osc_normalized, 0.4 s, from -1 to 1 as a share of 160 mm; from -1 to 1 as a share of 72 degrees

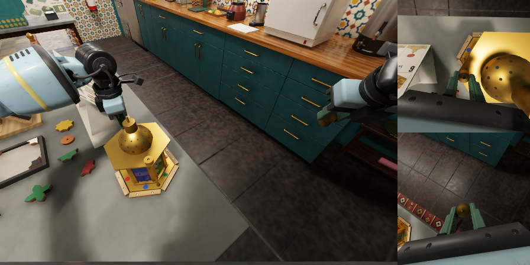R 481 -326 283, 46 -8 -88, -17 -99 0, 29. L 566 245 172, 0 0 -100, -91 -42 0, 23. Base. Head 0 47. Camera 172 1 556, 68 0 -73, 0 -100 0

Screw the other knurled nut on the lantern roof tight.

[0.000, 0.000, 0.000, 0.000, 0.000, 0.000, 1.00, -0.001, 0.002, -0.001, 0.002, -0.001, -0.673, 0.99, 0.000, 0.000, 0.000, 0.000, 0.000]
